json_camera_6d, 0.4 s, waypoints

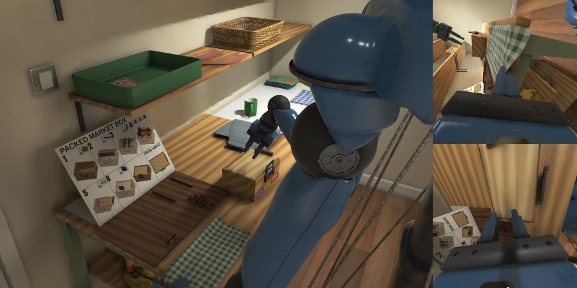R 131 30 1282, -35 70 62, 78 58 -22, 30. L -96 395 962, 49 -14 86, -16 96 24, 2. Base. Camera 815, 0 -88 -48
{"right": {"position": [0.131, 0.030, 1.282], "rotation": [0.513, -0.410, 0.754, 0.783, 0.584, -0.215], "gripper": 0.030}, "left": {"position": [-0.096, 0.395, 0.962], "rotation": [0.855, 0.255, -0.451, -0.158, 0.958, 0.241], "gripper": 0.002}, "base": [0.000, 0.000, 0.000]}

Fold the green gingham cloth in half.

{"right": {"position": [0.131, 0.030, 1.282], "rotation": [0.513, -0.410, 0.754, 0.783, 0.583, -0.216], "gripper": 0.030}, "left": {"position": [-0.093, 0.380, 0.958], "rotation": [0.855, 0.253, -0.452, -0.184, 0.964, 0.190], "gripper": 0.002}, "base": [0.000, 0.000, 0.000]}
